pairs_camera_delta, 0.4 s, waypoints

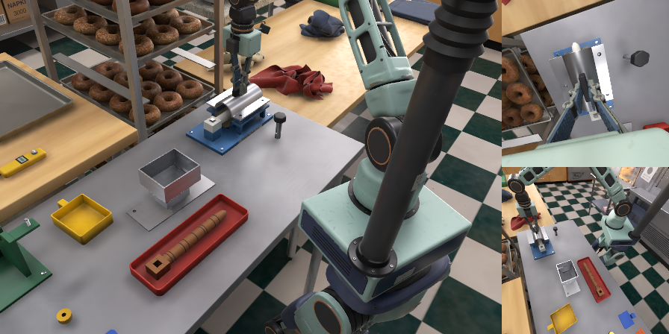R -33 -243 1318, -5 75 66, 78 44 -44, 13. Base. Camera 822, 5 -75 -66

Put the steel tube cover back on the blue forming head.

position x=+0 y=+5 z=+5 rotation rx=+0.1 ry=+0.1 rz=+0.0 grip=-13 | base forward=+0 left=+0 turn_left=+0.0
